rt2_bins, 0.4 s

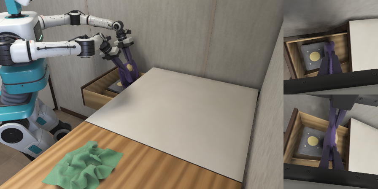R 579 141 851, 53 14 -83, 67 -68 31, 10. L 650 211 853, 24 -20 -95, 67 -68 31, 8. Base. Camera 341 -1152 1417, 24 83 -51, 96 -28 -1

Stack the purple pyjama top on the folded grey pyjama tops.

0 110 147 114 128 128 128 243 110 147 114 128 128 128 244 128 128 128
